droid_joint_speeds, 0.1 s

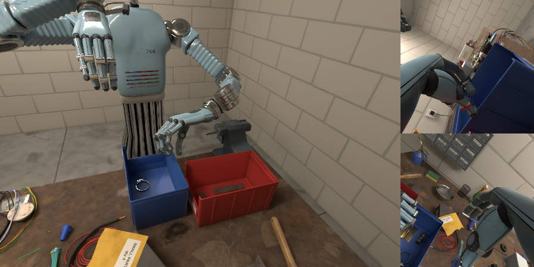R joints 75 65 -37 126 62 -98 68, 501 -136 362, 0 0 -100, 100 0 0, 108, tips 16 23 126, 25 155 127, 7 155 127, -11 156 122, -28 156 103. L joints 47 40 -35 82 105 -51 -78, 582 8 148, 40 -24 -89, -1 97 -26, 24, tips 16 -69 127, 25 -109 127, 6 -109 127, -11 -110 122, -28 -113 106. Torso joints 489. Camera 1080 -125 543, -77 34 -54, 37 93 6

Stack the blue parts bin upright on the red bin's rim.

[0.00, 0.00, 0.00, 0.00, 0.00, 0.00, 0.00, 0.00, 0.000, 0.000, 0.000, 0.000, 0.000, 0.000, 0.000, 0.000, 0.000, 0.000, 0.000, 0.000, 0.000, 0.000, 0.000, -0.18, -0.23, -0.01, -0.33, -0.01, 0.01, -0.43, 0.81, 0.001, -0.021, -0.001, 0.000, 0.000, 0.000, 0.000, 0.000, 0.000, 0.000, 0.000, 0.000, 0.000, 0.000, 0.000, 0.000]
